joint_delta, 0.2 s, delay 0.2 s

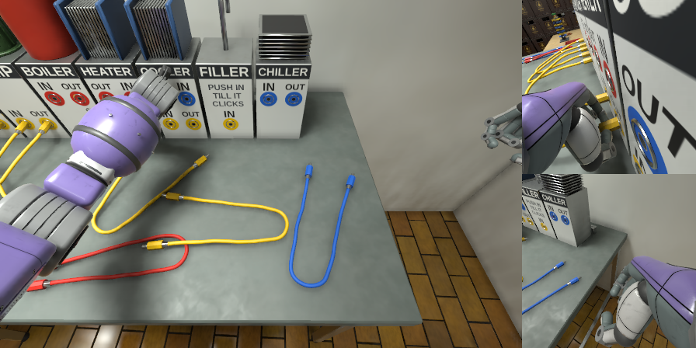R joints 91 89 -72 94 116 -65 -1, 420 -398 193, -26 41 -87, 96 17 -20, 16, tips 17 25 106, 17 69 108, 6 43 75, -10 40 66. L joints 68 21 -37 65 -2 -92 114, 646 312 43, 37 0 -93, 0 -100 0, 1, tips 15 -38 104, 18 -62 109, 7 -45 62, -10 -44 55. Torso joints 469. Base. Head 0 52. Camera 141 1 501, 62 0 -79, 0 -100 0

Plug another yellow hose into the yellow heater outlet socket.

R499495499492500499497501t500500500m500500499r500500500 L513498484485512514502499t506478485i507529479m500500500r500500500 B500500500 E501500
